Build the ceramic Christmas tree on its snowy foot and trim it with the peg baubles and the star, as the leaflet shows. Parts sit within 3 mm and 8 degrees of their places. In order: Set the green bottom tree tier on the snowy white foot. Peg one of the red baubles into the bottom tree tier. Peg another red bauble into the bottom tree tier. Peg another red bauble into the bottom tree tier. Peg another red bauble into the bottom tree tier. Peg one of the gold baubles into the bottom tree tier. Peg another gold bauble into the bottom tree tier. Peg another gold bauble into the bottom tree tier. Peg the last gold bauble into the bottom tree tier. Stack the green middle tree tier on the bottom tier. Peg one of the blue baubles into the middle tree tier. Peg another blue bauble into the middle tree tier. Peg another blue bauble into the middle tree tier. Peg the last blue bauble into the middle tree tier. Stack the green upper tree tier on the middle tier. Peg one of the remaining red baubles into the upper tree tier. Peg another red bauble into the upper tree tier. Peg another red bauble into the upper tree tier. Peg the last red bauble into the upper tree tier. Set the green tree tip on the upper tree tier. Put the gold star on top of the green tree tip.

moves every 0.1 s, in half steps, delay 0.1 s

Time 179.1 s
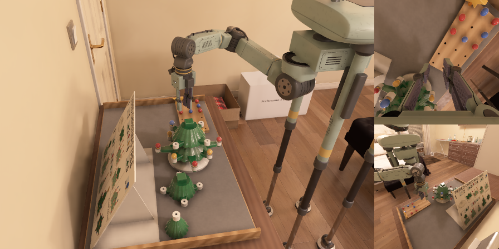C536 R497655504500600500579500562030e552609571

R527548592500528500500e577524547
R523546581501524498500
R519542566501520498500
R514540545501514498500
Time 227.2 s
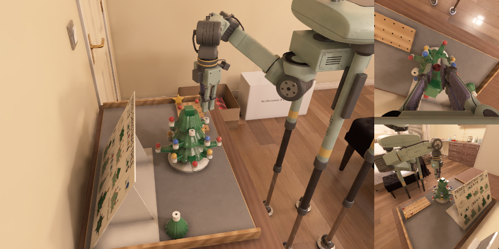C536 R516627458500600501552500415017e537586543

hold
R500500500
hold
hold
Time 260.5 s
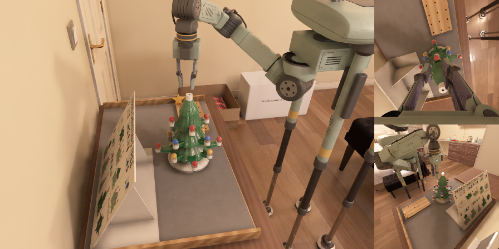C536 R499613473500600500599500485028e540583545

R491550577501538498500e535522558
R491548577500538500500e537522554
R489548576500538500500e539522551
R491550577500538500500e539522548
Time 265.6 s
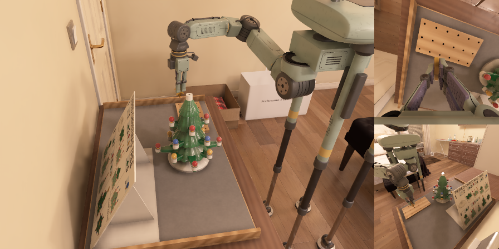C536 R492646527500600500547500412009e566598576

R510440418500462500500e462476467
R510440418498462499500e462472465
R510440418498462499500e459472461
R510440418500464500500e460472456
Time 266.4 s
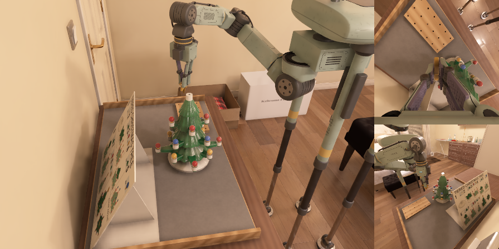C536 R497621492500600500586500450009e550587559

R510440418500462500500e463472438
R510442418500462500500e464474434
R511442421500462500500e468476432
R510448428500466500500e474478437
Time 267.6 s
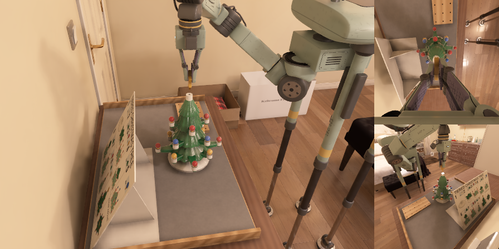C536 R502597453500600501599500511009e534576526

R502502484
R500500497497498500500
hold
hold
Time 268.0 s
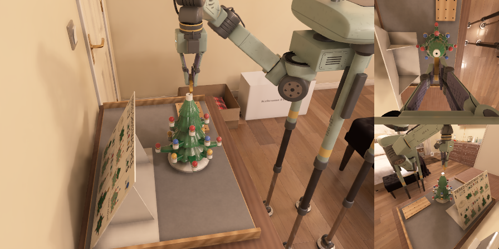C536 R502597450500600500599500516009e534577524

hold
hold
hold
R499504514
R497506528
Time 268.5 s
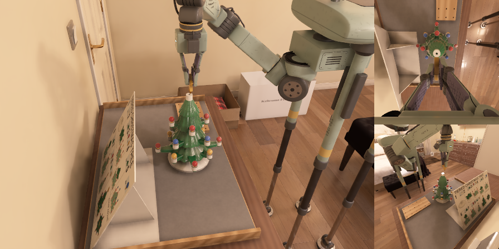C536 R502597450500600500599500516009e534577525

R494508528
R495508516
R498512506
R500514503
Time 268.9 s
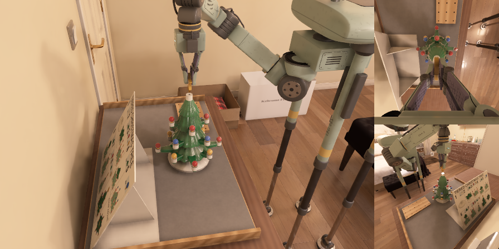C536 R501599455500600500599500516009e534579529

R500516500
R500514500
R500508500
hold
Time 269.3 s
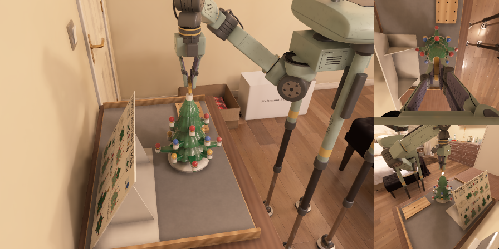C536 R502602455500600500599500516009e533580530

hold
R500504500e504496501
R500510500
hold
R500506500500500500515
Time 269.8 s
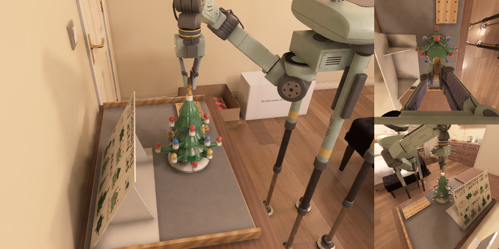C536 R502604455500600500599500516009e534580531

hold
hold
hold
hold
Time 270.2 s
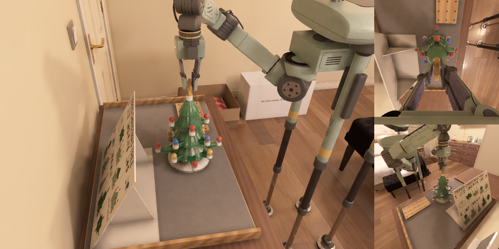C536 R502604455500600500599500516022e534581531

hold
R499498504500500500536
R496494522
R493490540
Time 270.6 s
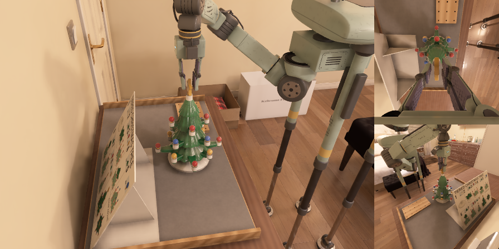C536 R502604456500600500599500516026e534581531

R493486554
R495486561e521500540
R502486566e525498543
R512488568e533496549
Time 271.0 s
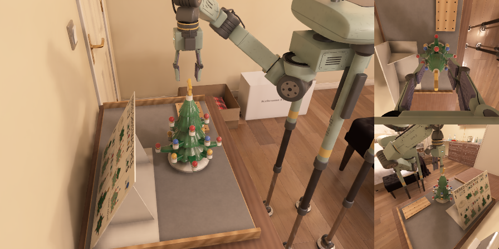C536 R500601469500600499599500516060e538581540

R526490573e545494557
R536490576e552492560
R536492566e550494554
R528496550501500498500e539496538
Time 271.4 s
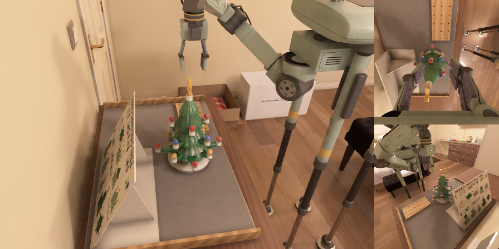C536 R507599484499600499599501516060e548580552

R516498526
hold
hold
hold
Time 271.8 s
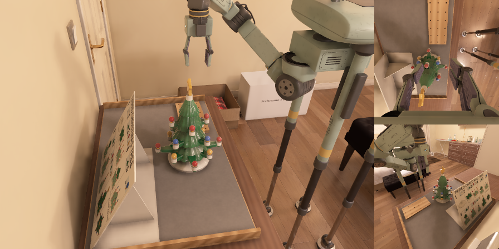C536 R509598487500600500599500516060e551580555

hold
hold
hold
hold
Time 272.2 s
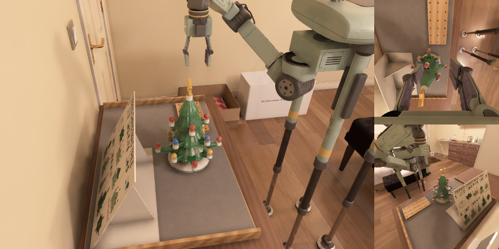C536 R509598487500600500599500516060e551580555

hold
hold
hold
hold
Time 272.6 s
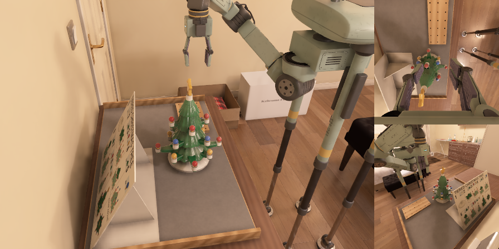C536 R509598487500600500599500516060e551580555

done
